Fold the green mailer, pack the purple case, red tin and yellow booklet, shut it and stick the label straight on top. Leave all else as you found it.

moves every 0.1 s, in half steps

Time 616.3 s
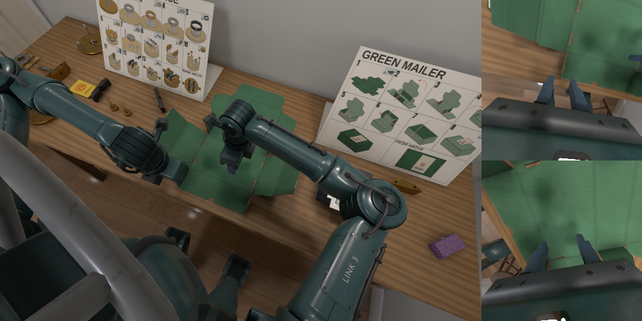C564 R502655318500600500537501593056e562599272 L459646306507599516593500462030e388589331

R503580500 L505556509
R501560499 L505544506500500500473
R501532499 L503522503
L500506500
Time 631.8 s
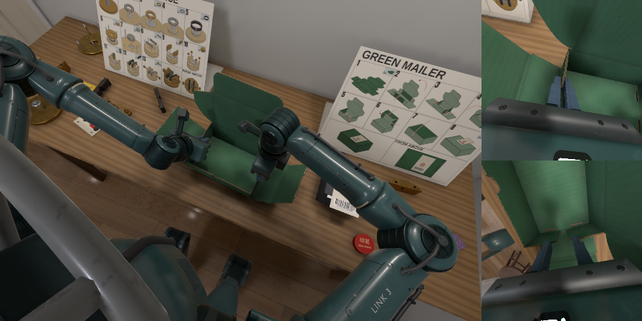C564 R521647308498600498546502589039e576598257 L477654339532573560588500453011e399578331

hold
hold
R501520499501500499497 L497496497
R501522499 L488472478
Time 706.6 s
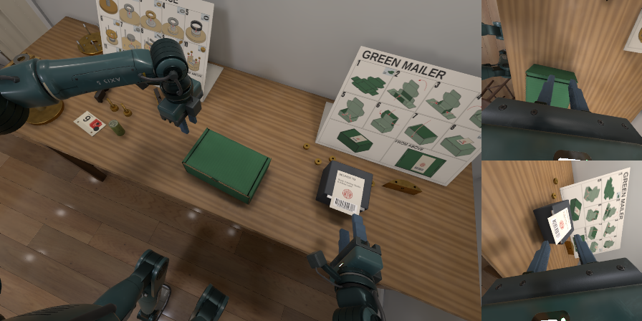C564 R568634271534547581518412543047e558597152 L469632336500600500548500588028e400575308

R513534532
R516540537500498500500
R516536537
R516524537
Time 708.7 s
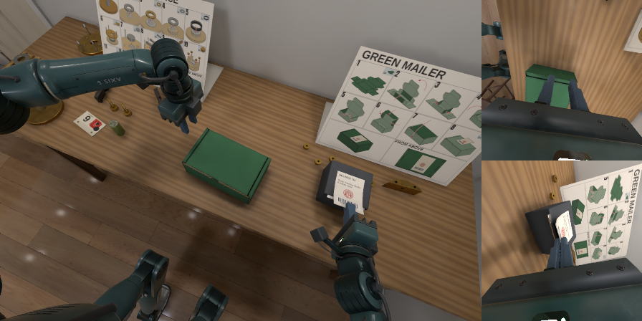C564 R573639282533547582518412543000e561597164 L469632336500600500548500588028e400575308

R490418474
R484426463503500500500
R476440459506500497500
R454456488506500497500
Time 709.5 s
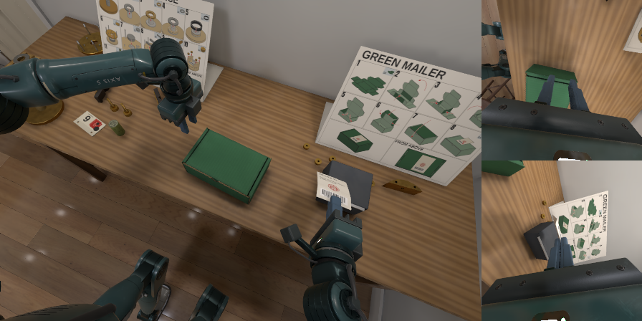C564 R555619281536543583517410540000e562593167 L469632336500600500548500588028e400575308

R412502543503504500500e509488604
R412502543501504499500e503488609
R412504543501504499500 L500500500
R411504545
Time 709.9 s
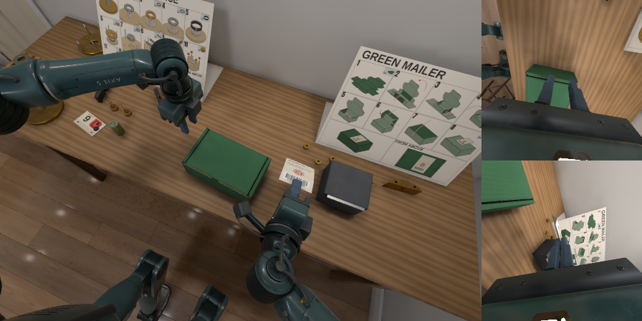C564 R533619292539541583517409537000e563590192 L469632336500600500548500588028e400575308

R411504545501502499500
R411506542501504499500
R411506542503504500500e452500613
R412508543503504500500e441498607
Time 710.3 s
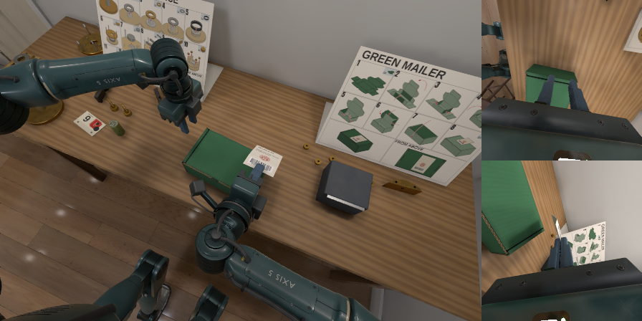C564 R513620302541539582518408535000e554590218 L469632336500600500548500588028e400575308

R413512542501504499500
R413520542
R422524537503502500500
R454518521
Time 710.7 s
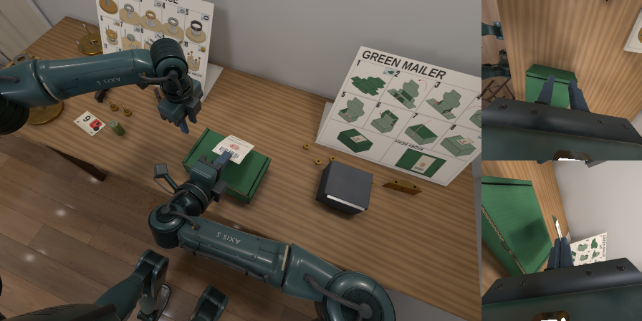C564 R495624311544538582518407533000e539593238 L469632336500600500548500588028e400575308

R486506508500500500500
hold
R500500500500500500500
hold
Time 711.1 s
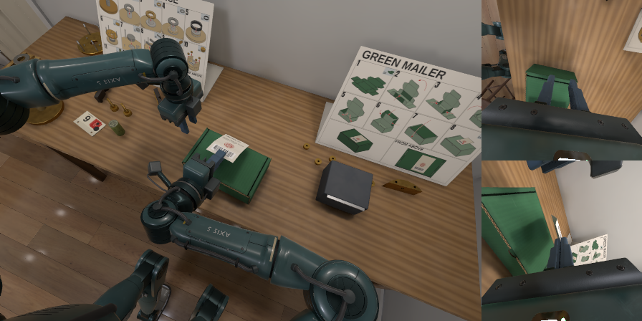C564 R493625312544538581518407533000e538594239 L469632336500600500548500588028e400575308

R500502500
R503516503500498500500
R504530507 L506500497
R501536501501498499500e497514503 L532500484
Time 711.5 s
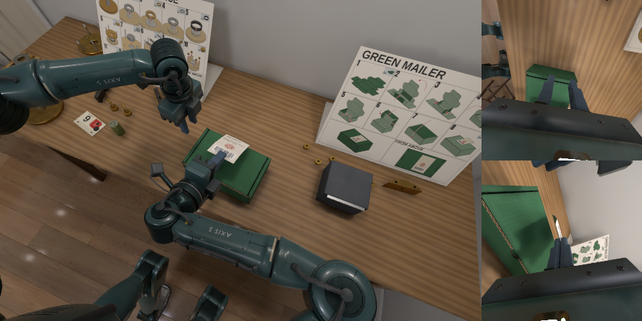C564 R493628312544538582518407533000e538595239 L469632336500600500548500588028e400575308

R496534493503500497500e496512504 L559500467
R492532486506500497500 L574504459
R491534484507500496500 L578512458
R492536486507500496500 L580520456
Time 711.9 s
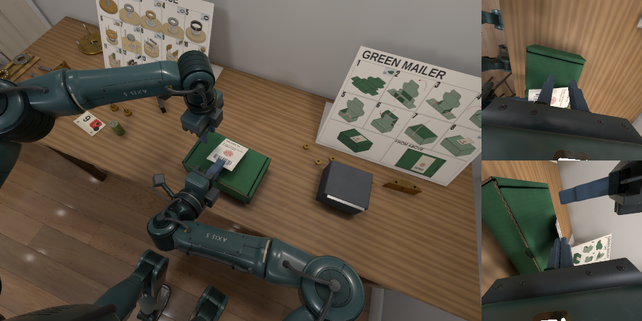C564 R492635310544534583516406530000e536599240 L482633329499600500548501588028e414577304

R495534488507500496500 L577524459
R496530493507500496500 L558532468501500499500
R497528494 L536538480
R497516497501500499500 L517538492
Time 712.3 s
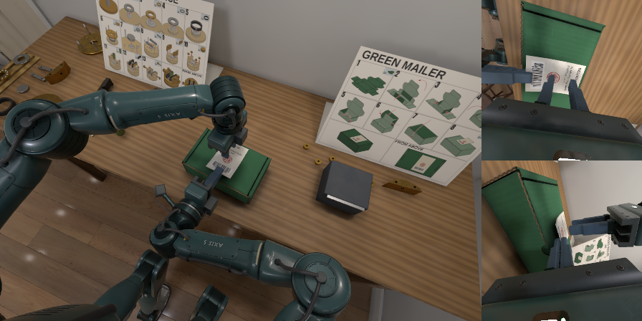C564 R491642308545528585513404525000e535605241 L497639321500600500548500588028e426582299

L504532499
R500500500 L500524500
R500500500500500500514 L499518501
R501492501 L499516501
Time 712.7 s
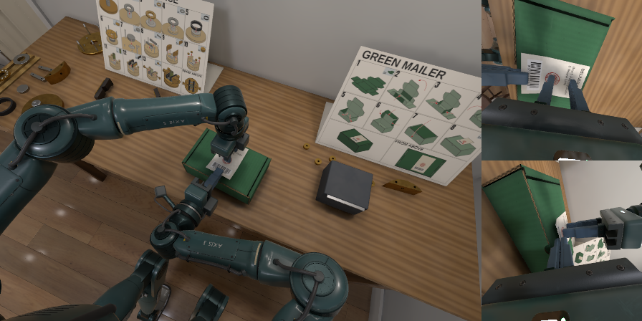C564 R491643308545528585513404525002e535605241 L498645320500600500548500588028e426584299

R501488501
R501492501
R500496500
hold
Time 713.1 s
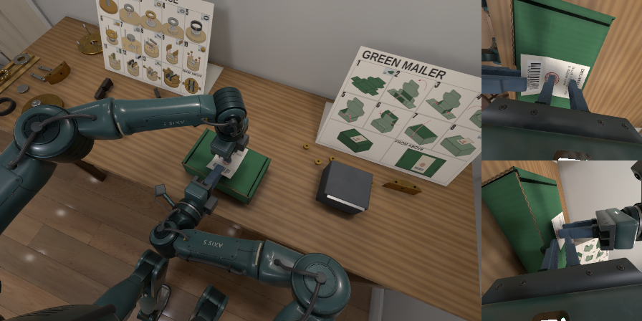C564 R491641308545527585513404524014e535604241 L498645320500600501548499588028e426584299

R500500500
R496500493
R492498483
R487498474499500501500e496496504
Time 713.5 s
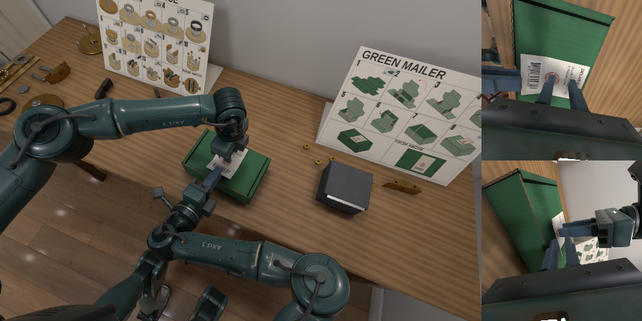C564 R490641306545527585513404524014e535605241 L498645320500600501548499588028e426584299

R486494467493500504516
R500474467474500513500
R518454470458500522540 L500508500
R541446473460500521500 L499492499
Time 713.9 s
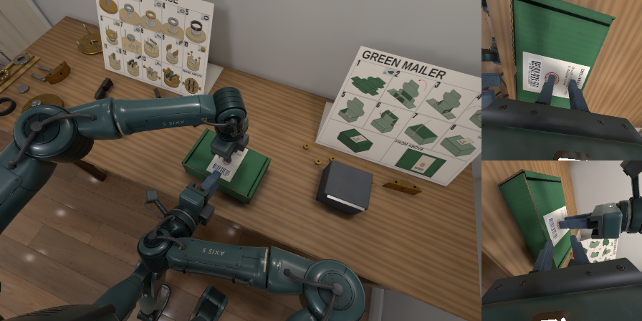C564 R490635299542546578522411541038e539600238 L498645320500600501548499588028e426584299

R559450475467500517500 L496478493
R569458472471500516500 L483480467e473468509
R572466466473500515500 L471496445
R575476466473500515500e550478418 L475512461
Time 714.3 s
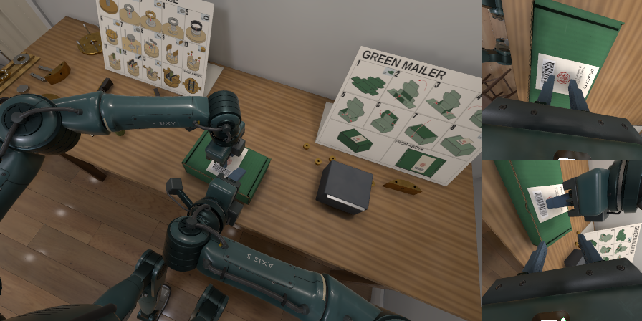C564 R502627293535566567531425558060e552593222 L495642316500600501548500588028e421579301

R579482465471500516500e541480418 L489522485
R579486462473500515500e533490423 L499520499
R578490461473500515500e525496430 L501512499
R579492459473500515500e519496436
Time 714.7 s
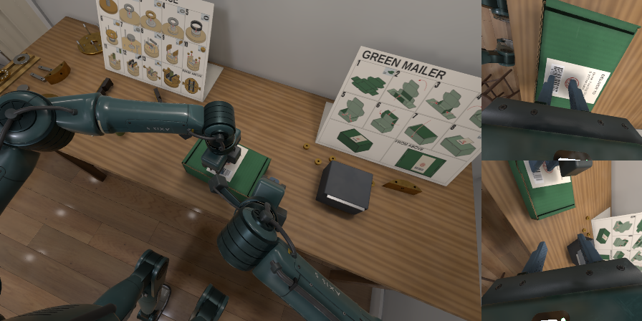C564 R521622284525584549539445574060e560590205 L493645312500600501548499588028e419579302

R574496462474500513500e513496447 L501502499
R546500476483500508500 L501476499
R514500492 L500446500499502499532
L491426505
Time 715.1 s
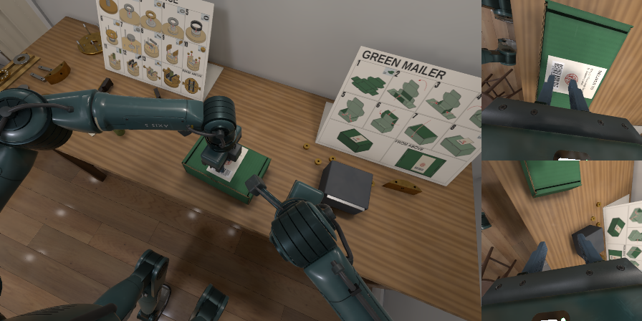C564 R532622278519591537542458580060e562590197 L493642312500600500548500588028e419577302

L480424511
L467434520
L454444527
L442458532
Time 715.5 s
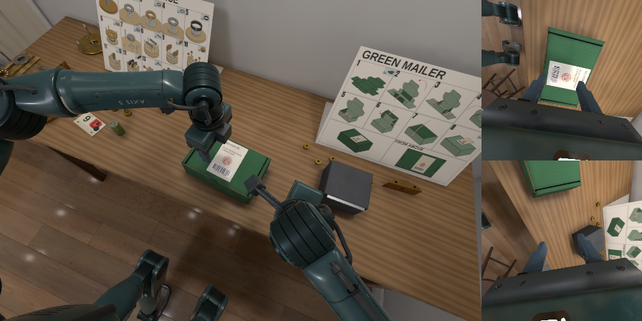C564 R532622278520591537542458580060e562590197 L488626315501600500549499587060e412570303

L439470532
L462484521
hold
L500500500500500503500
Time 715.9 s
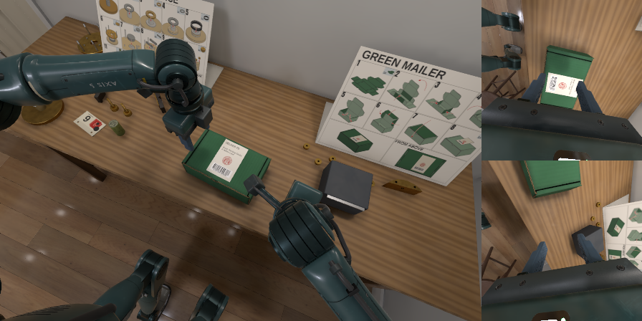C564 R532622278520591537542458580060e562590197 L478621321501600500549499587060e404568304

hold
hold
hold
hold
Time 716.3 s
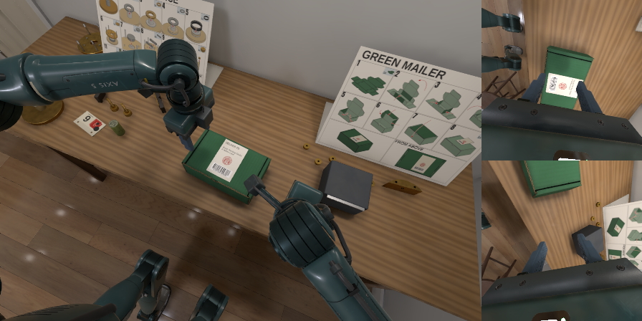C564 R532622278520591537542458580060e562590197 L478621320500600500549500587060e405568304

hold
hold
hold
hold
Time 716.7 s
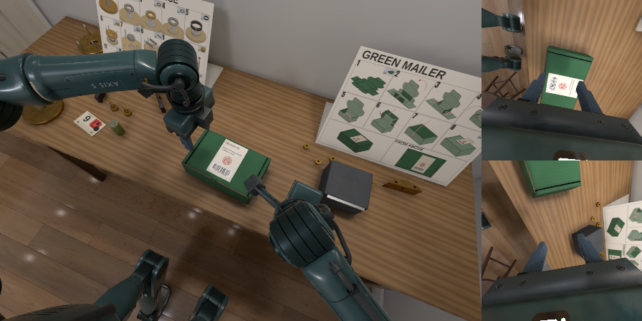C564 R532622278520591537542458580060e562590197 L478621320500600500549500587060e405568304

done
